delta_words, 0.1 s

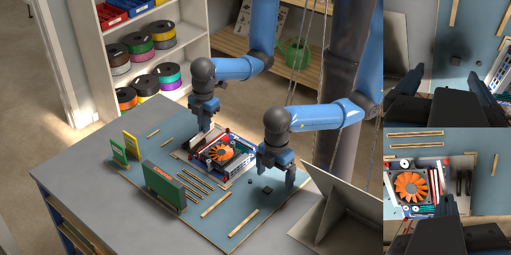R -43 967 1195, -4 100 -4, -80 -1 60, 5. L 163 1005 980, 0 100 0, -70 0 71, 94. Base. Camera 1088, -6 63 78, 100 9 0

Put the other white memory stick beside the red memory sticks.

R right 17 down 16 away 9 tipaway 2 cw 7 tipright 2 close 5 L right 0 tipaway 0 B500500500
